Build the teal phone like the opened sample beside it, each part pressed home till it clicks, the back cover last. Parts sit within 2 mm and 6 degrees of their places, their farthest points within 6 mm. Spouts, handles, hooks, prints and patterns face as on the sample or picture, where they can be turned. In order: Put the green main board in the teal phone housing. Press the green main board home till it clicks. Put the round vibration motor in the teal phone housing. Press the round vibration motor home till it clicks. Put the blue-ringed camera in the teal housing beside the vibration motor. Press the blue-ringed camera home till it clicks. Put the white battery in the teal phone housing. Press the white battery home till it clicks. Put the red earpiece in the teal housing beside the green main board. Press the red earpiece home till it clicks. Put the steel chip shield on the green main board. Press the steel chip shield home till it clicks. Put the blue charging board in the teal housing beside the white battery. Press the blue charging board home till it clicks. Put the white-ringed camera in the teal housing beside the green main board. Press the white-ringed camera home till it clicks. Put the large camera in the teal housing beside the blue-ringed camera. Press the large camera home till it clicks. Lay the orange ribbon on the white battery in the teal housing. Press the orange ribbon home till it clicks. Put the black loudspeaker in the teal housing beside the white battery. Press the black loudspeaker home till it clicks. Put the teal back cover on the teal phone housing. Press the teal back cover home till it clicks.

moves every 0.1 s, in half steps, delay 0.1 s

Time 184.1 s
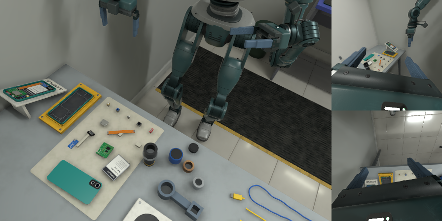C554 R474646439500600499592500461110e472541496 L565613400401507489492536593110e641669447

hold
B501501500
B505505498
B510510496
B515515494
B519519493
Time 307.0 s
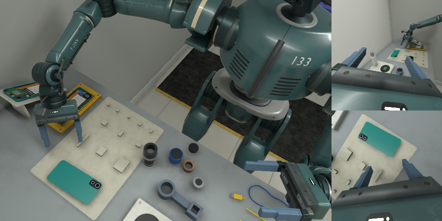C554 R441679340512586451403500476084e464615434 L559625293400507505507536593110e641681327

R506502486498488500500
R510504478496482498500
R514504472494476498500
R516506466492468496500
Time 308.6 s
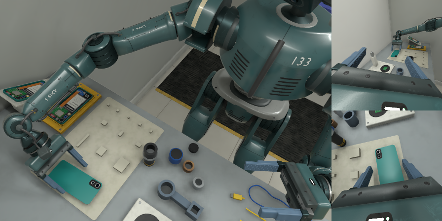C554 R453686315559573466450500413084e466629391 L558625293400507505507536593110e641681327

hold
hold
hold
R498510500502500500500
R498520498502498502500
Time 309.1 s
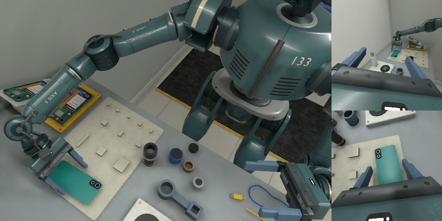C554 R453687314559573466451499413084e467630390 L558625293400507505507536593110e641681327

R500520498
R502512498
R500506500
hold
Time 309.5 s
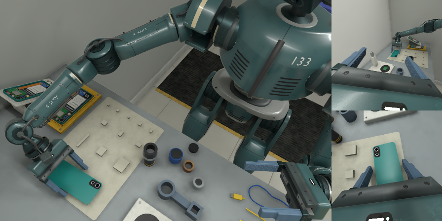C554 R453690314559574467452499412084e468631387 L558625293400507505507536593110e641681327

hold
R500500500500500500486
hold
hold
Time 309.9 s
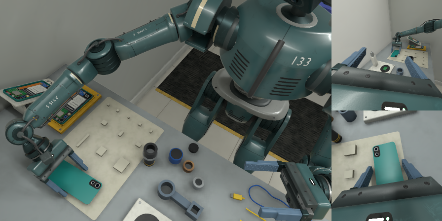C554 R453690314559574467452499413078e468631387 L558625293400507505507536593110e641681327

hold
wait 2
R498488502500504500500
R496478508500508500500
R490474522500516500500
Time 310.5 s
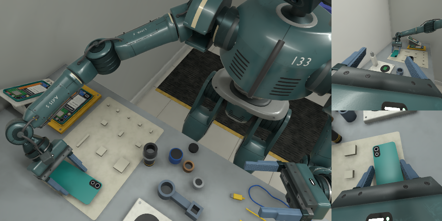C554 R453690314558574467451499413072e468631388 L558625293400507505507536593110e641681327

R490480534500522500500
R488484546500530500500
R486486552500536500500
R484488556500538500500
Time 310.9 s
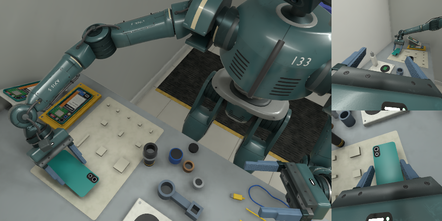C554 R450685320552574458438499421072e464628404 L558625293400507505507536593110e641681327

R486490556500538498500
R486492556500538498500
R484494556500538500500
R484494556500538500500
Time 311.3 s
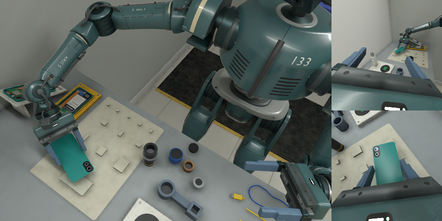C554 R447683332539574445419500442072e464623425 L558625293400507505507536593110e641681327

R484496556500538500500
R484498554500538500500
R484498556500538500500
R484498556500538500500
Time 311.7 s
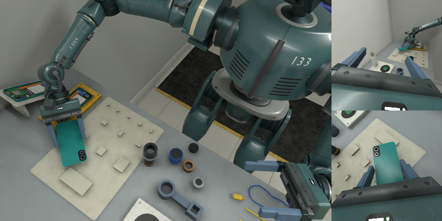C554 R444682344522574436406499466072e467616440 L558625293400507505507536593110e641681327

R484498556500538500500
R484500556500538500500
R484502558500538500500
R482502558500538500500
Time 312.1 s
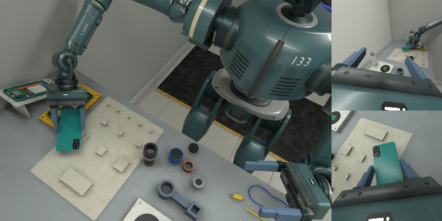C554 R441682355504574433400499494072e471607451 L558625293400507505507536593110e641681327

R482502556500538500500
R482504556500538500500
R484504556500536500500e518464518
R488504546500530500500e512466508
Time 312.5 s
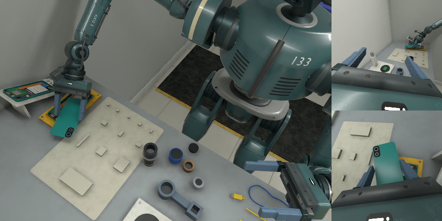C554 R437682367485574434402499521072e476598457 L558625293400507505507536593110e641681327

R490504538500524500500e506466498
R490504534500522500500
R490504530500520500500
R492506530500520500500e484444450
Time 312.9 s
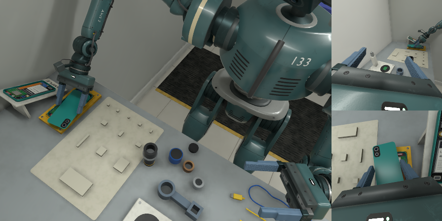C554 R434683376473573438408499540072e477590457 L558625293400507505507536593110e641681327

R492510530500520500500e484452450
R494512524502516500500e488474466
R496512516502512500500e494492484
R498506508e498498496
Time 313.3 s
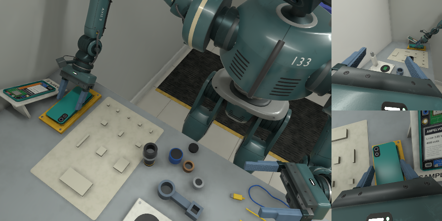C554 R433685382465574442414499552072e475582448 L559625293400507505507536593110e641681327

Re500500500
hold
hold
hold
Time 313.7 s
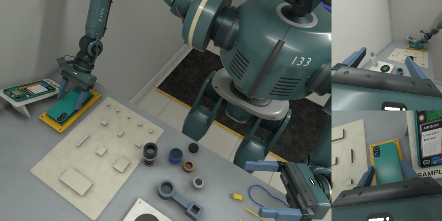C554 R433686383463574443416499554072e474581448 L558625293400507505507536593110e641681327

R502506500
R504510502498500500500
R502510502
R500506500
hold
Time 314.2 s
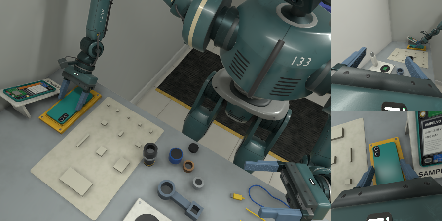C554 R433687383463573443416500554072e474583448 L558625293400507505507536593110e641681327

R500502500500500500507
hold
hold
hold
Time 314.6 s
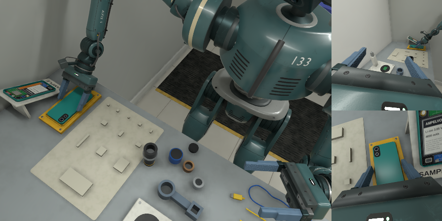C554 R433688383463573443416500554079e474583448 L558625293400507505507536593110e641681327

R500500500
R502502498
hold
R502502500
hold
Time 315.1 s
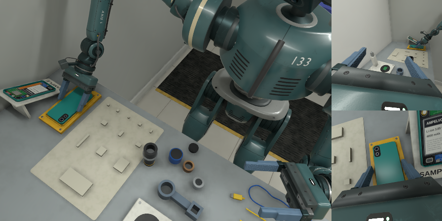C554 R433688383463573443416500554079e474583448 L558625293400507505507536593110e641681327

R500500500500500500491
hold
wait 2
R502500498500500498507
hold
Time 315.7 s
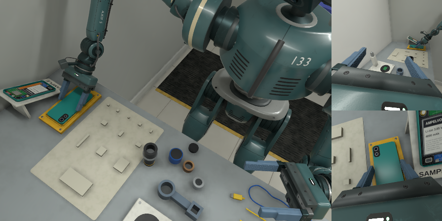C554 R433688383463573443416499554073e474583448 L558625293400507505507536593110e641681327

hold
hold
R500496500
R498486502
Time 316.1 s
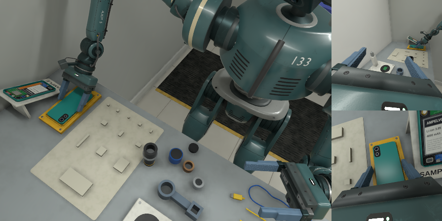C554 R433688383464573443416500554080e474584448 L558625293400507505507536593110e641681327

R498482502
hold
hold
hold
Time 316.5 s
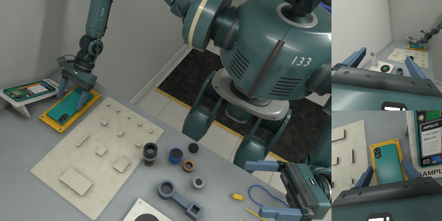C554 R433685383463573443416500554080e475582449 L559625293400507505507536593110e641681327

R500500500500500500460
R500500500500500500460
R500500500500500500460
R500500500500500500460
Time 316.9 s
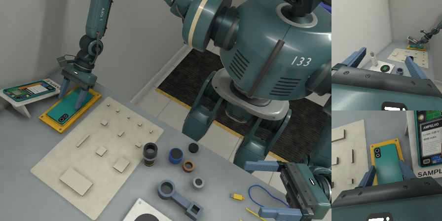C554 R433685383464573443416500554061e475582449 L558625293400507505507536593110e641681327

R500500500500500500460
R500500500500500500466
hold
hold
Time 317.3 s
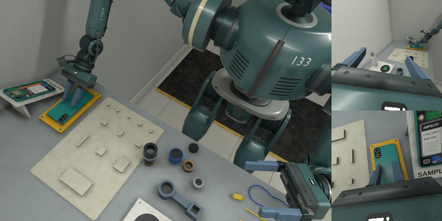C554 R433685383464573443416500554025e475582449 L558625293400507505507536593110e641681327

hold
hold
R500502500500500500487
R500508500
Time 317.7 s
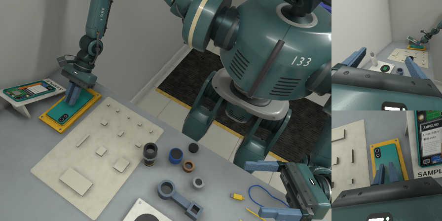C554 R433685383464573443416500554009e475582449 L558625293400507505507536593110e641681327

R500514500
R500516502
R502514504
R502518504
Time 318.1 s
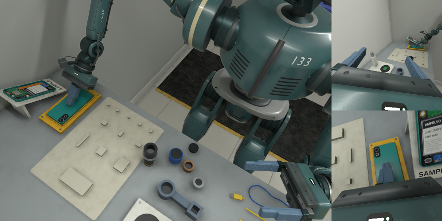C554 R433687383463573442416500554000e474583448 L559625293400506505507536593110e641681327

R502520506
hold
hold
R500512502
R500502498
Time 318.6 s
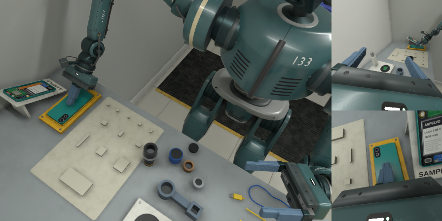C554 R433687383462572442416499554000e474584449 L559625293400506505507536593110e641681327

R500490498
R500480500502500500540
R504468508500500500540
R512462520500500500540e522462508
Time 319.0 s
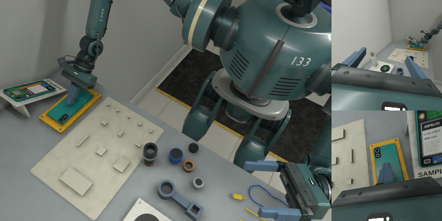C554 R433685383463573443416500554000e475581448 L558625293400507505507536593110e641681327

R518452530500500500540e536454522
R522444534502500500540e550458540
R520448530500500500540e556476554
R518458526500500500540e554492556
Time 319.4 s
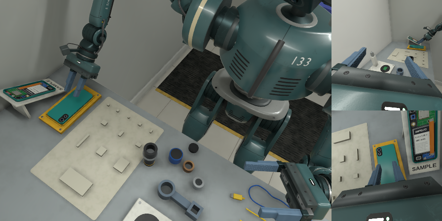C554 R436676388463574443416500554036e482573453 L558625293400507505507536593110e641680327

R512464526500502500536e558514566
R514462524500500500500e566530576
R518462524
R518462520
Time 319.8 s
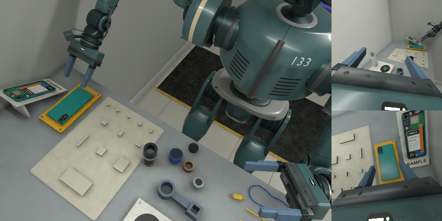C554 R439667394462574444416499555072e495574467 L558625293400507505507536593110e641681327

R512472516
R508484510
hold
R500496500
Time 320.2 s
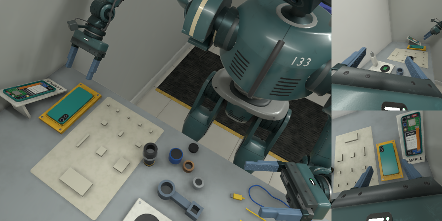C554 R443661398463574443416499554081e504577474 L559625293400507505507536593110e641681327

hold
hold
hold
hold
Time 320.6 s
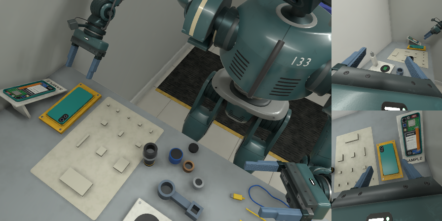C554 R443661398463574443416499554081e504577474 L559625293400507505507536593110e641681327

hold
hold
hold
hold
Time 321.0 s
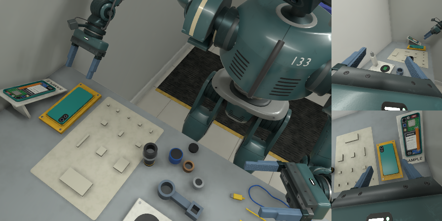C554 R443661398463574443416499554081e504577474 L558625293400507505507536593110e641681327

hold
hold
hold
hold
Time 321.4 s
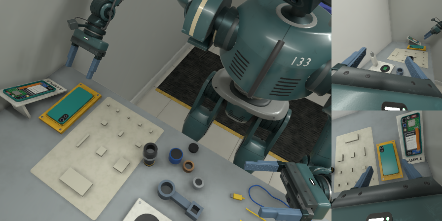C554 R443661398463574443416499554081e504577474 L558625293400507505507536593110e641681327

done
